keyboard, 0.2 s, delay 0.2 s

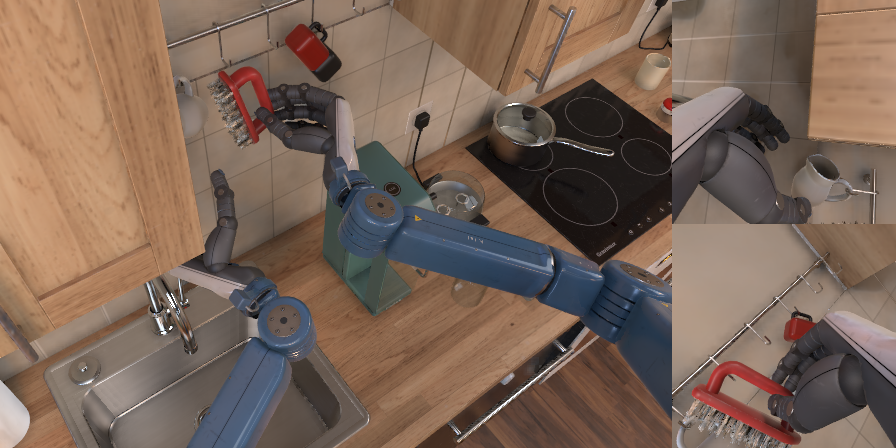R -64 725 784, -87 10 47, 46 -17 87, 14, tips 21 50 176, 30 85 178, 6 86 178, -18 81 173, -39 83 155. L -185 778 640, -20 -39 90, 88 -48 -2, 84, tips 21 -14 177, 30 -119 178, 6 -119 178, -18 -120 172, -40 -123 155. Camera 1330, 5 80 60, 100 -6 0

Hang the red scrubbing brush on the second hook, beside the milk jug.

R> x13
